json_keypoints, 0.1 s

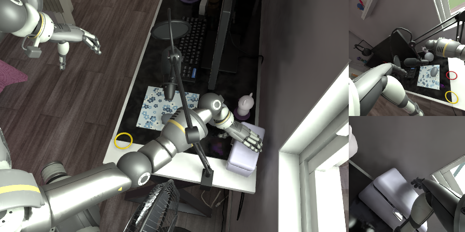R 806 -240 76, -1 -24 -97, 57 -80 20, 81, tips 13 -31 89, 19 107 91, 4 107 92, -10 112 87, -25 104 72. L 459 87 415, 0 0 -100, -100 0 0, 81, tips 13 10 103, 18 -89 104, 3 -90 105, -11 -90 102, -24 -88 86. Camera 382 -459 957, 29 42 -86, 83 -56 0
{"right": {"points": [807.6, -211.2, 192.4, 777.9, -200.3, 66.2, 835.0, -280.7, 85.8], "thumb": [13.0, -31.3, 88.5], "index": [19.4, 107.5, 91.2], "middle": [4.0, 106.7, 91.7], "ring": [-10.1, 111.8, 87.1], "little": [-25.5, 103.5, 71.9]}, "left": {"points": [458.0, 87.4, 535.2, 408.2, 87.1, 414.9, 508.8, 87.1, 415.4], "thumb": [12.6, 10.3, 103.3], "index": [17.7, -89.0, 104.3], "middle": [3.3, -89.5, 105.3], "ring": [-10.5, -90.1, 102.1], "little": [-23.6, -87.9, 85.7]}}

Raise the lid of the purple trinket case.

{"right": {"points": [807.4, -212.0, 192.1, 777.2, -201.0, 66.0, 834.4, -281.4, 85.4], "thumb": [13.1, -31.4, 88.2], "index": [17.9, 109.7, 89.6], "middle": [3.4, 109.9, 91.0], "ring": [-10.6, 111.1, 87.4], "little": [-26.1, 105.0, 69.3]}, "left": {"points": [459.8, 87.5, 532.1, 409.4, 87.2, 412.1, 510.0, 87.2, 412.0]}}
